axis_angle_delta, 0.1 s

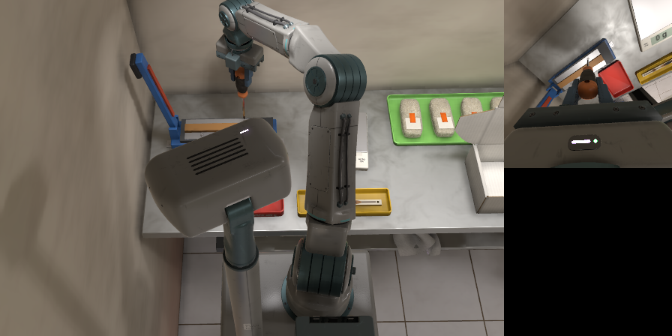R 596 172 1110, -2 1 -100, -50 -87 0, 31. Base. Camera -448 110 2315, 54 2 -84, 0 -100 -3

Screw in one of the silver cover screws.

position: 0.0 0.0 -0.1; rotation: 0.12 -0.16 -0.98 0.1; gripper: 2.2
base: 0.0 0.0 0.0
